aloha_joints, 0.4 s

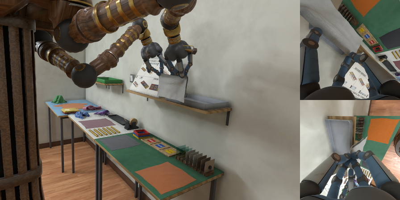R joints 84 102 -79 134 83 -65 -76, 612 -351 585, 53 10 -84, -59 76 -28, 0, tips 0 -8 179, 15 3 177, 2 7 180, -10 1 178. L joints -84 66 53 111 -65 -100 -14, 626 -162 585, 53 -6 -85, -84 9 -53, 0, tips 0 11 182, 116 0 177, 0 -7 182, -115 0 177. Torso joints 461. Base. Camera -210 -1042 627, 65 74 -17, 76 -65 5
[-1.471, 1.160, 0.929, 1.932, -1.142, -1.748, -0.250, 0.00, 0.000, 0.011, 0.182, 0.116, 0.000, 0.177, 0.000, -0.007, 0.182, -0.115, 0.000, 0.177, 1.459, 1.777, -1.384, 2.337, 1.443, -1.140, -1.318, 0.00, 0.000, -0.008, 0.179, 0.015, 0.003, 0.177, 0.002, 0.007, 0.180, -0.010, 0.001, 0.178, 0.461, 0.000, 0.000, 0.000]

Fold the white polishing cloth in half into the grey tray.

[-1.391, 1.225, 0.912, 1.769, -1.126, -1.689, -0.201, 0.00, 0.000, -0.020, 0.161, 0.116, 0.000, 0.177, 0.000, 0.033, 0.152, -0.115, 0.000, 0.177, 1.414, 1.780, -1.386, 2.192, 1.470, -1.134, -1.421, 0.00, 0.000, 0.017, 0.162, -0.017, 0.000, 0.155, 0.000, -0.028, 0.151, 0.024, 0.000, 0.153, 0.461, 0.000, 0.000, 0.000]
